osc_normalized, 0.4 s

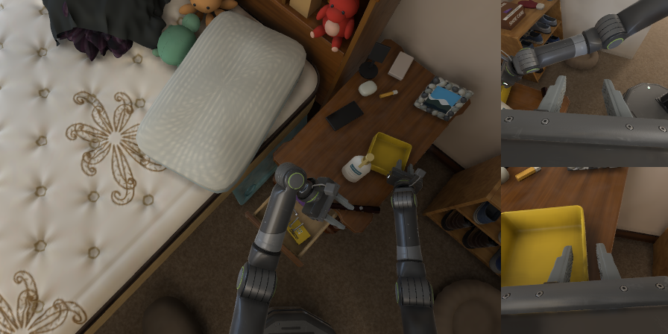R 815 -428 -14, 74 -36 -56, -44 -90 0, 32. L 599 -101 273, -44 -75 -50, -87 50 0, 50. Camera 493 162 1216, 26 -1 -97, -3 -100 0

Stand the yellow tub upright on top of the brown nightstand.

[-0.159, 0.084, 0.392, 0.000, 0.000, 0.000, -0.31, -0.002, -0.002, 0.001, 0.000, 0.000, 0.000, 0.09]
